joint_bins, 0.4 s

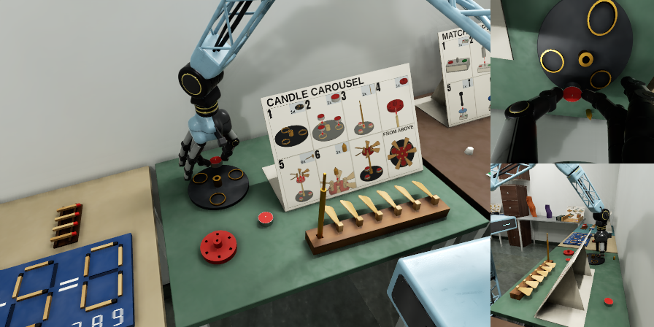R joints -23 57 14 83 -25 36 -51, 747 413 61, 12 2 -99, -18 98 0, 32, tips 0 -29 176, 30 96 176, 0 27 178, -30 96 176. Torso joints 577. Camera -7 419 653, 76 -9 -64, -20 -97 -10

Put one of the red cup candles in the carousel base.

113 131 126 124 128 130 141 28 128 128 128 128 128 128 128 128 128 128 128 128 128
